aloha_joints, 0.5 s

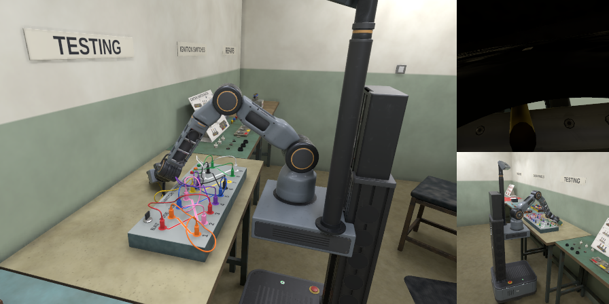R joints -15 48 100 -104 46 -36, 636 14 24, 68 -55 -50, 63 78 1, 20. Torso joints 434. Base. Camera 35 958 532, 27 -90 -34, -96 -29 2
[-0.255, 0.829, 1.752, -1.816, 0.803, -0.626, 0.21, 0.434, 0.000, 0.000, 0.000]

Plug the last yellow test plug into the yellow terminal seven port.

[-0.257, 0.829, 1.755, -1.815, 0.805, -0.624, 0.00, 0.434, 0.000, 0.000, 0.000]
